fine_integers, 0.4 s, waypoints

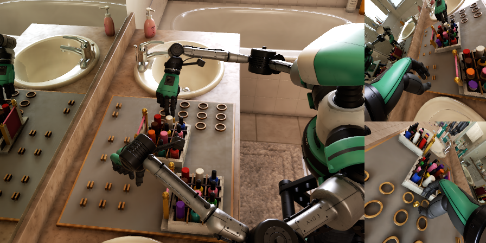R 573 -269 72, 1 5 -100, 12 99 5, 30, tips 15 24 125, 24 70 126, 7 69 126, -10 40 66, -22 39 60. L 600 197 205, 0 -1 -100, -50 87 -1, 14, tips 15 -32 124, 24 -61 125, 6 -61 126, -10 -40 66, -21 -40 59. Base. Camera 391 873 972, 10 -76 -64, -99 -12 -1
57331,-26937,7241,1899,31289,855,3042,1515,2396,12457,2390,6952,12596,652,6924,12559,-974,4033,6576,-2172,3916,5957,59950,19690,20483,-8116,30337,-112,1386,1528,-3211,12445,2426,-6107,12504,597,-6087,12571,-1011,-4018,6584,-2126,-3951,5901,0,0,0

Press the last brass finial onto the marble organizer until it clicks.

57387,-26891,5132,1975,31236,767,3113,1502,2409,12457,2390,6983,12602,652,7015,12561,-978,4031,6559,-2156,3917,5969,59998,19639,20467,-7955,30363,-121,1378,1529,-3220,12445,2425,-6113,12503,594,-6081,12573,-1014,-4018,6416,-2175,-3951,5831,-1,41,-1
